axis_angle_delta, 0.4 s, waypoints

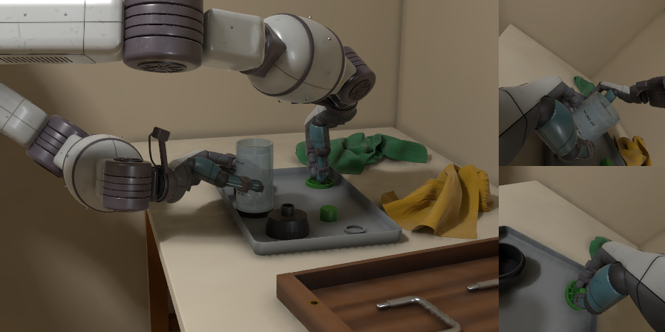R 910 -208 33, 0 0 -100, 31 95 0, 9, tips 22 42 153, 30 71 155, 6 71 154. L 711 -295 71, 91 -33 -24, -34 -94 0, 63, tips 22 -16 153, 30 -99 154, 6 -100 154. Camera 136 -1519 498, 41 87 -29, 91 -42 0

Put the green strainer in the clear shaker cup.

right position: 0.0 0.0 0.0; gripper: 0.0; thumb: 0.0 0.5 -0.1; index: 0.0 -0.5 -0.1; middle: 0.0 -0.3 -0.1
left position: 0.1 0.0 -0.2; rotation: 0.32 0.89 -0.32 0.3; gripper: 4.8; thumb: 0.0 -3.6 -0.8; index: 0.0 2.3 -0.4; middle: 0.0 1.3 -0.3
